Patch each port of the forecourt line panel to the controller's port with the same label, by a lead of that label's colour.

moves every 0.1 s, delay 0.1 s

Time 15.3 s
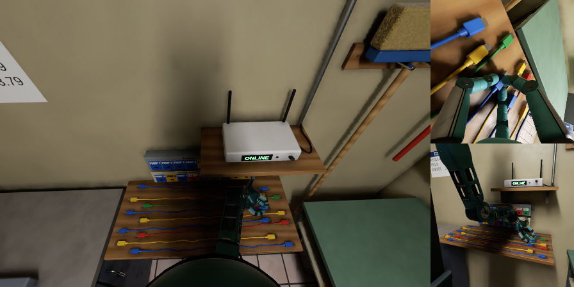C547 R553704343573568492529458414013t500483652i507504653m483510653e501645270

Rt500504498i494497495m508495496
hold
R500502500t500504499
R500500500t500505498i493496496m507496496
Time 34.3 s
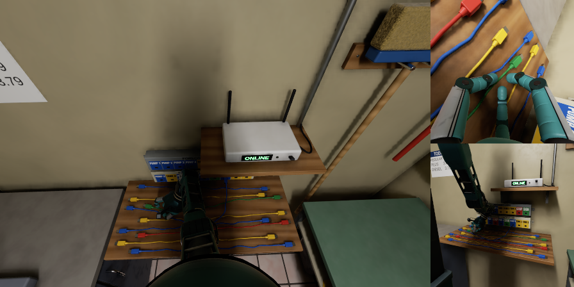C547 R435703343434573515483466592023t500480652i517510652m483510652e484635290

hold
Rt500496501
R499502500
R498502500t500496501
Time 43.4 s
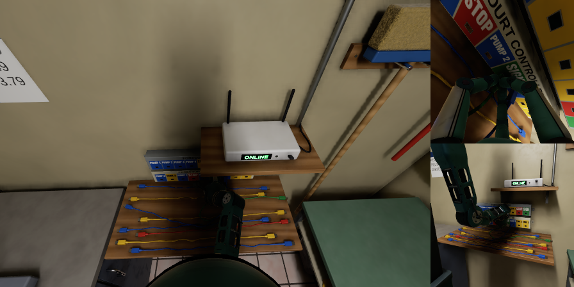C547 R497689369499551586587458525005t500485651i502501649m487507651e499648261

R500503505t500507497i494496496m509495495
R500504500t500500499i502501501m501500500
R500504498t500499499m499500500
R500503497t500499500i503502501m499501500
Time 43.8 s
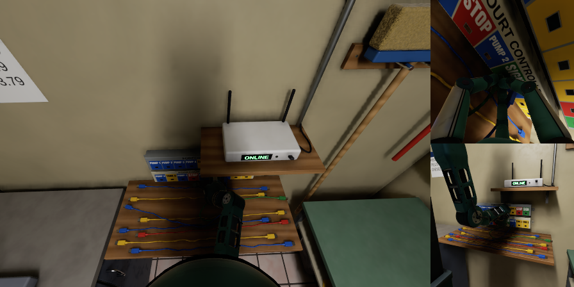C547 R497689369500551586587458525006t500483651i501500648m486508651e498648259

R500504493504499500500t500499500i504502501m499501500
R500507488510499500500t500497500i504502501m498501500
R500509484515499500500i503502500m498501499
R500510484516499500500
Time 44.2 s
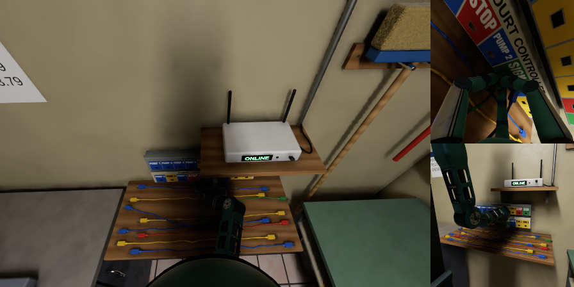C547 R497690365499545589587457523013t500481651i506503650m484509652e498649254

R500509487516499500500t500502500m500500499
R500508491516500500500t500498502i504502502m498501502
R500506495516500500500t500502501m501500502
R500505498515499499500t500503501
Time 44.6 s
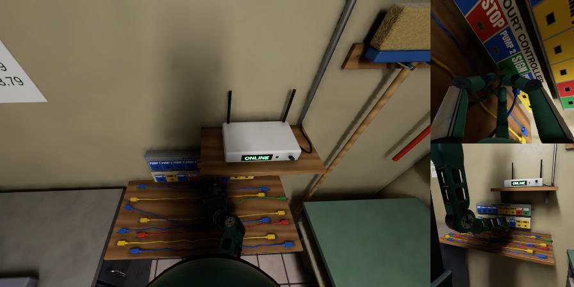C547 R497693360498524597587452513016t500480651i509505651m483510651e496650247

R500503499511499499500t500505500m504498500
Rt500504500m504497500
R500501500502500500500t500505500m504497500
Rt500504500m504498500
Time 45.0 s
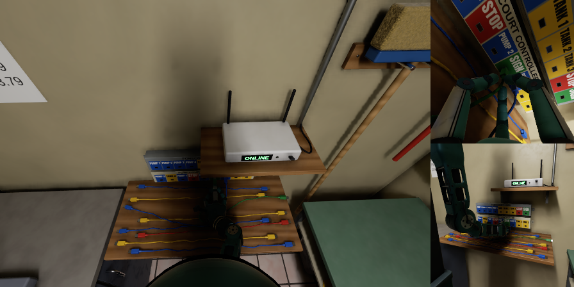C547 R496693360498509600586450507014t500484652i511506652m486508652e496650247

Rt500505500m505497500
Rt500505500m505497500
Rt500505500m505497500
Rt500505500m505497499
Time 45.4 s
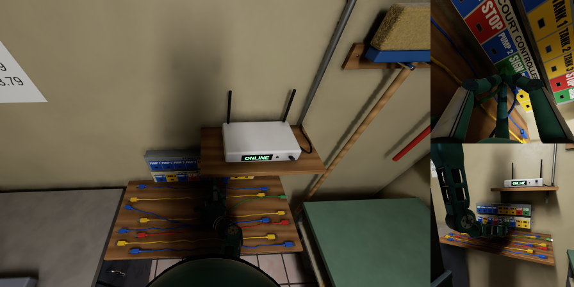C547 R497693360498508600586450506006t500490652i511506652m491505653e496650247

Rt500505500m505497499
Rt500506499m506497499
Rt500501499m507496499
Rt500508496i494496497m510494494
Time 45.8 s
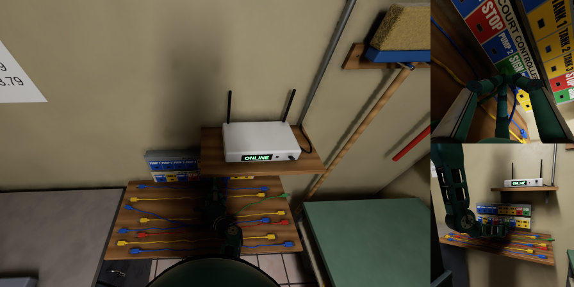C547 R496693360498508600586450506003t500492654i511506652m492505654e496650247

Rt500516491i485491491m518489487
Rt500523487i477487485m525486480
Rt500522487i477487484m526485479
hold
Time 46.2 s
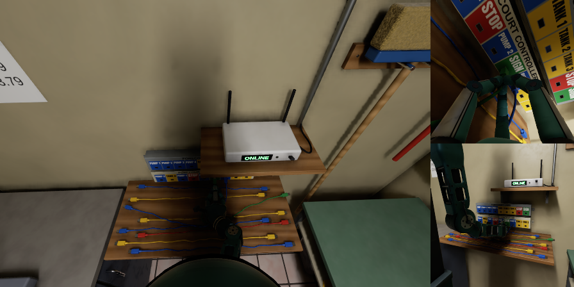C547 R497693359498508600586450506000t500494653i510506651m494503654e496650247

hold
hold
hold
hold
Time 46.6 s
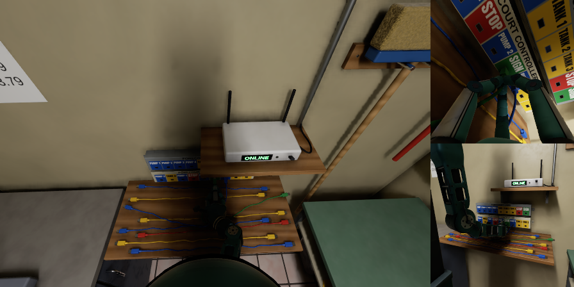C547 R497693360498508600586450506000t500494653i509505651m494503654e496650247

R501501502
R501500504
R501500507
R501500510
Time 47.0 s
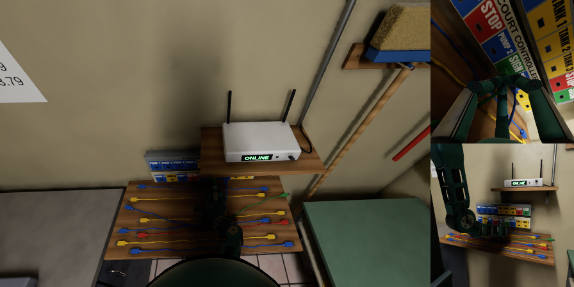C547 R497693360498508600586450506000t500494653i509505651m494503653e497650248

R501500514
R501500517
R501500520t500516490i483490489m521488484
R502499522t500512493i488493493m516491489
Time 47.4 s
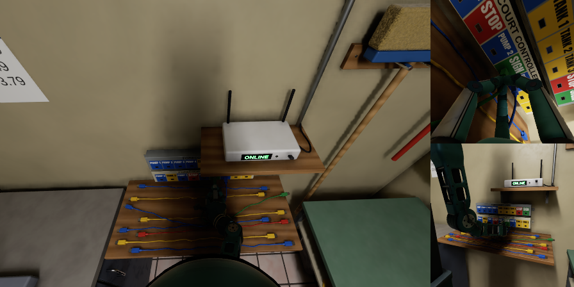C547 R496693363497509600586450507000t500494653i509505651m494503653e497650251

Rt500508496i493496497m510494494
R501499517t500507497i494497498m509495495
hold
hold
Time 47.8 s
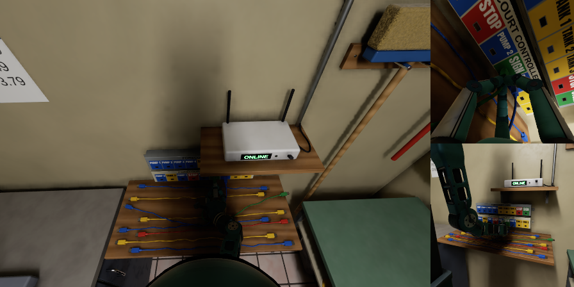C546 R497693364497509600587450507000t500494652i510506650m494504653e497650253

hold
R501499510
R501499503t500507497
R501500501t500502499i498499500m504498497
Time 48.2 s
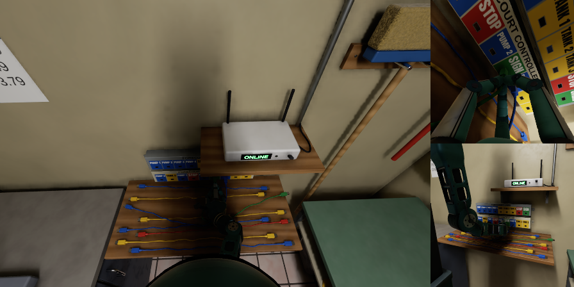C547 R497693363497509600586450507000t500494653i510506651m494504653e497650252

R500500499t500492500i504502501m495503499
R500500497t500486500i508505502m489507500
R500500495t500486500i509505502m489507500
R501502491t500491500
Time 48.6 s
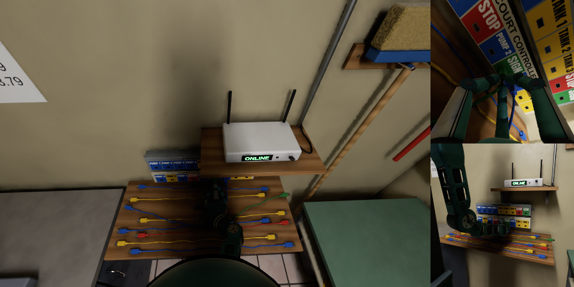C547 R497692361498508600586450506015t500483653i515508652m487507652e497650248

R500501489t500499500i501500500m497502500
R499499490499499500500t500498500i502501500m495503500
R497496491499498500500i502501500m495503500
R491487487497494500500
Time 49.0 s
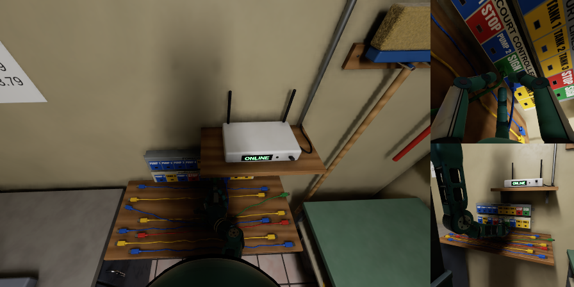C547 R497692357497509600586450507027t500478653i519511652m481511652e496650244

R484481482495489500500
R478479480493486499500
R473483481492484498500m501500500
R469488482491483497500m502499500
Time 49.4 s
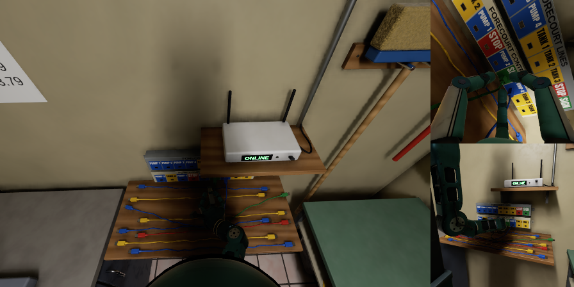C547 R489684350482517597583451524032t500477653i520512653m478513653e494650239

R467492483492483497500
R465496483492483497500
R462499483492482497500
R460502482492482496500
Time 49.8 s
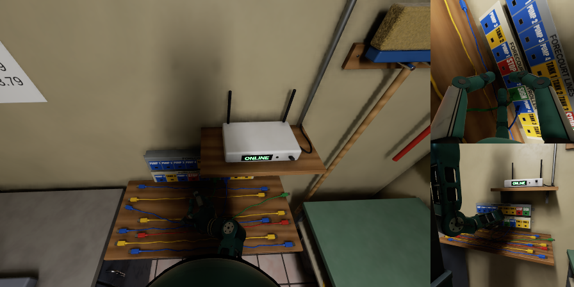C547 R475681342461530587572452549030t500476653i520512653m479512652e493650237

R458504481493482496500
R457508479493483495500
R458510479493483495500
R459511479493483494500
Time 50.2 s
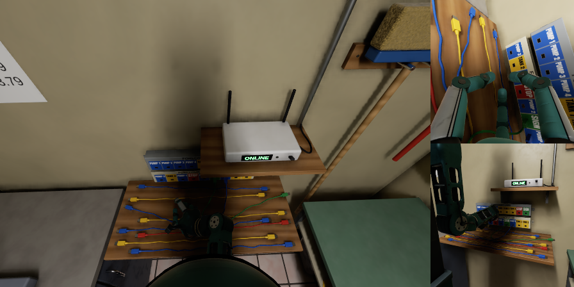C547 R457684334444541571555454570030t500476653i520512653m480512652e495650239

R459512479494482494500
R461512479494482494500
R463512479494482494500
R466511480495483493500
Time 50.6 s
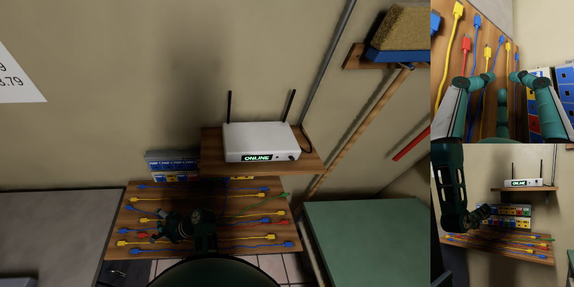C547 R440688325432552552532457585030t500476653i520512653m480512652e495650243

R467510481496482493500
R470508482496482493500
R471507483496482492500
R473506484497482492500
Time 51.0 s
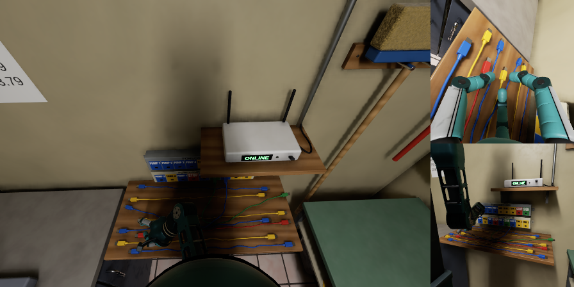C547 R427692316428562531505460592030t500476653i520512653m480512652e492649251

R473506485498482492500
R475506487498484493500
R476507489498485493500
R482506493499489495500
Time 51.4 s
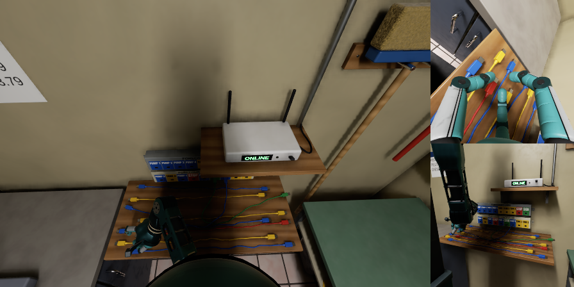C547 R416694310430570512479464591030t500476653i520512653m480512652e486648260

R490505496500494497500
R496504498
R499502500
hold
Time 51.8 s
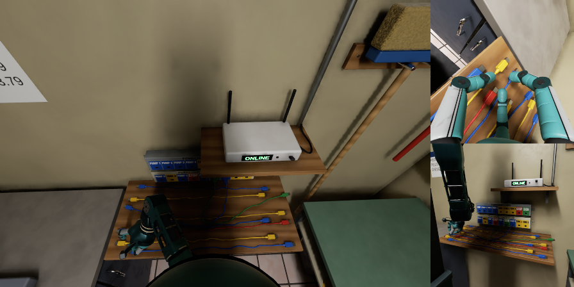C547 R412696308432573506470466589030t500476653i520512653m480512652e481646265

hold
R498502500
R495503499
R487505498502499500500
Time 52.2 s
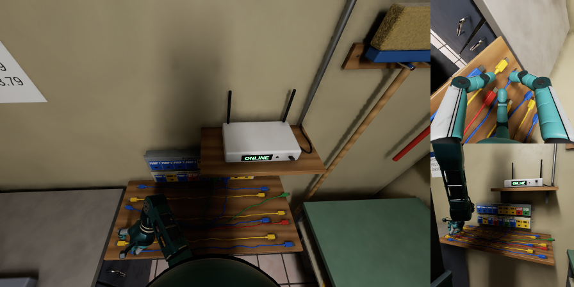C547 R411696308432573506471465589030t500476653i520512653m480512652e481646265

R480508496504498500500
R478511496504498500500
R481512496504499500500
R488512498
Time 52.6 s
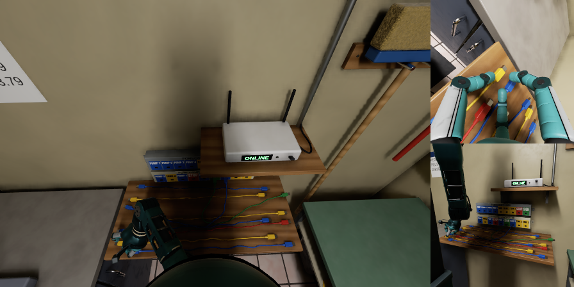C547 R404699307432573508469462587030t500476653i520512653m480512652e478645265

R494511500
R498508501
R500505500t500504500i497498500m502499500
R500504500t500506500i495497500m504498500
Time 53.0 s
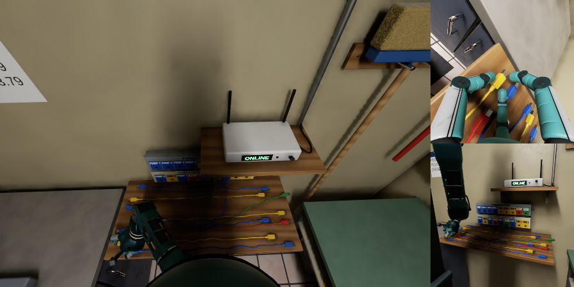C547 R401703307432573509469460586030t500477653i520512653m480512652e476644266

R500504500m504497500
R500504501t500505500i495497500m504497500
Rt500505500i495497500m504497500
Rt500499500i495497500m501500500
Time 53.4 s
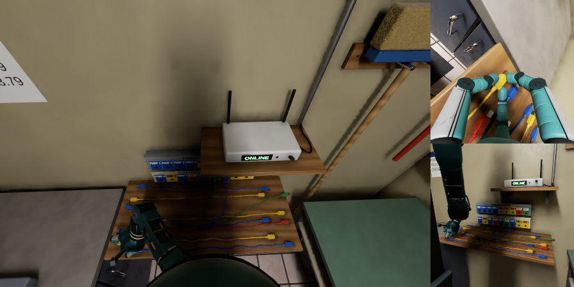C547 R401704307432573509469460586018t500484652i514508653m483510653e476644266

Ri495497500
Ri495497499
Ri495497499
Ri495497500
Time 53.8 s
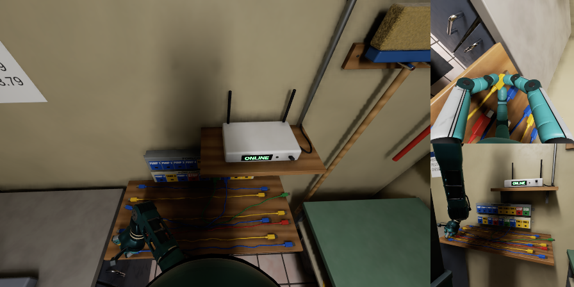C547 R401704307432573509469460586014t500484652i509505653m483510653e476644266

Ri498499500m502499499
Rt500503499i496498497m506496497
Rt500505498i494496495m509495496
R500502500
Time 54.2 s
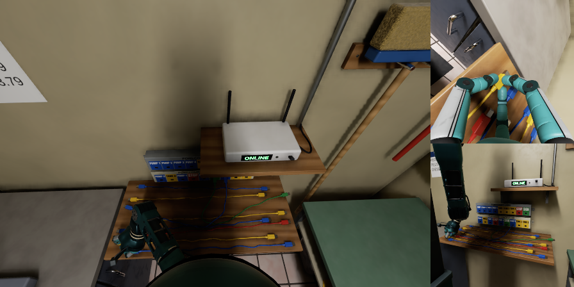C547 R401703307432573509469460586012t500484652i507504652m485509652e476644266

R500500499t500505497
R500496499t500506497i494496497m508495496
R500491500t500507497i494497497m509495495
R500487501i498499499m508495496
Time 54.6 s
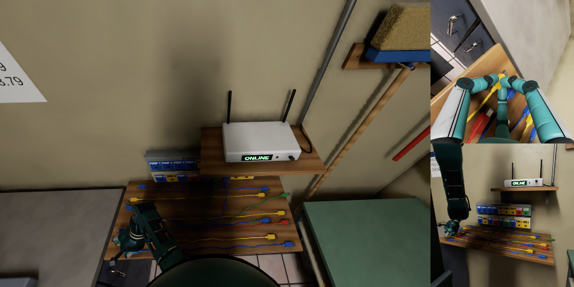C547 R401702306432573509469460586008t500484652i503502650m486508652e476645266

R500486500m508495496
R500487500i500499500m508495496
R500490500m508494496
R499494500m508494496
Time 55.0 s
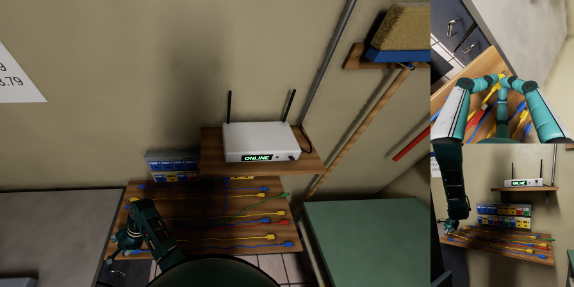C547 R401696307432573509469460586008t500484652i503502650m486508652e477645265

Rm507494496
Ri500499500m507494496
Ri500499500m507493496
Ri500499500m507493496
R500500502t500511495i496497497m512491493
R500499504500501500500t500513493i492495495m515488490
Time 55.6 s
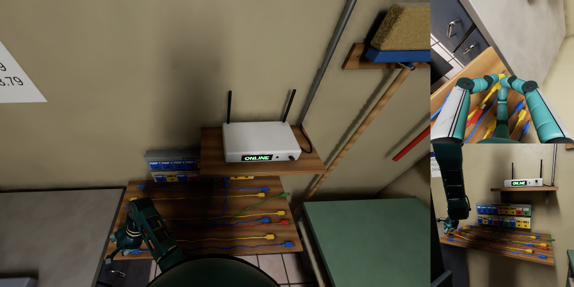C547 R401695306432573509469460586008t500484652i503502650m486508652e477645265

R500496509500505501500t500514493i492494495m515488490
R501491514500511502500i493495496m515488490
R502489518500515502500i495496496m515488490
R502490519500518503500i495496496m515487490
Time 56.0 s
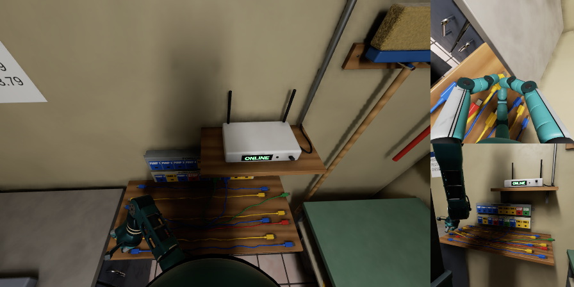C547 R401693310432572514476460588006t500485652i502501650m486508652e477645266

R502491520500519503500i495496497m515487490
R504493521501520503500i495496497m515487490
R506494523501520504500i495496497m515487490
R507496525501519504500t499514493i496496497m515486490
